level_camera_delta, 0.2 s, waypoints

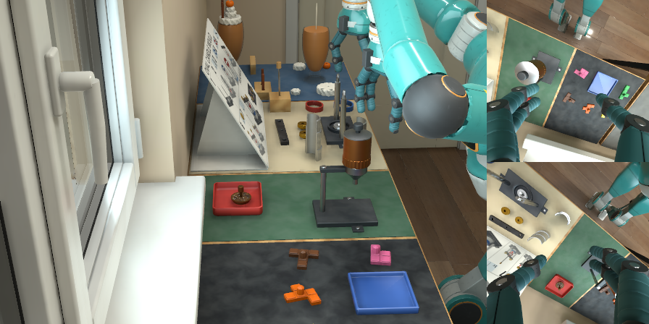R 236 578 1576, 0 100 0, 66 0 -75, 65, tips 0 -41 146, 12 41 147, -12 41 147. L 246 554 1266, 0 100 1, 35 1 -94, 85, tips 0 52 145, 12 -51 147, -12 -50 147. Base. Camera 836, -1 46 89, 100 2 0

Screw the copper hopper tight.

R500500500500500500501t500500500i500500500m500500500 L506495477499500499501t500500500i500500500m500500500
